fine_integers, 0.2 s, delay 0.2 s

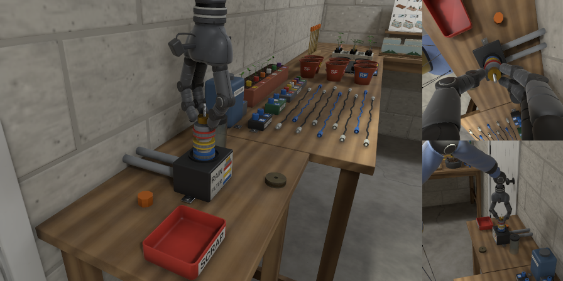R 694 53 173, 5 0 -100, 99 -16 5, 27, tips 0 -25 177, 15 24 178, -15 24 178. Camera 272 492 398, 61 -67 -42, -73 -68 2
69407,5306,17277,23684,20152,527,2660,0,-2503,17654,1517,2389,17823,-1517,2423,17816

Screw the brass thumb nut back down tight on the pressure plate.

69454,5496,17221,27524,14337,448,335,0,-1557,17418,1517,1587,17592,-1517,1625,17596
